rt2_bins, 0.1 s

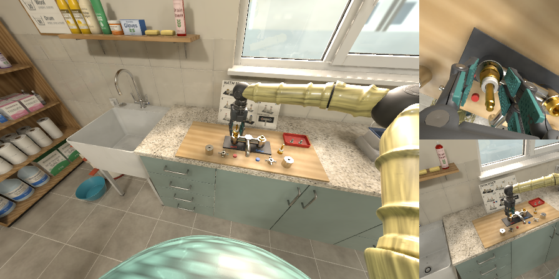R 785 -36 113, -1 0 -100, 15 -99 0, 45. Base. Camera 133 12 612, 74 12 -66, 16 -99 0

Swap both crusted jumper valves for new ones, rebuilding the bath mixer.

0 128 128 128 128 128 137 152 128 128 128
